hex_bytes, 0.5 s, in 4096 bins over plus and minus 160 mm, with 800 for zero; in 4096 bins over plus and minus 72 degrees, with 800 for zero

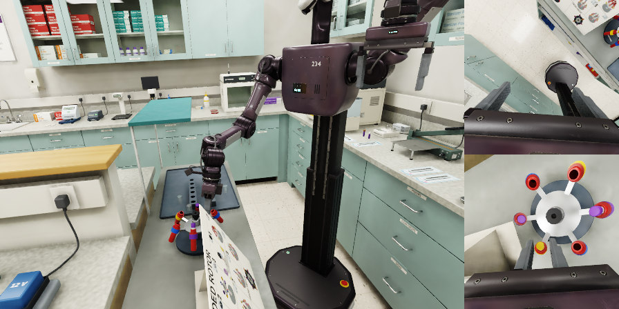R -120 539 801, -17 95 -25, 2 26 97, 27. L 354 76 599, 0 100 0, -72 0 70, 110. Base. Camera 684, -2 36 93, 100 5 0

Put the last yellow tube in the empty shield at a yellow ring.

911D0263A7D185C71BC0F7FC8077FD800800800000800800800
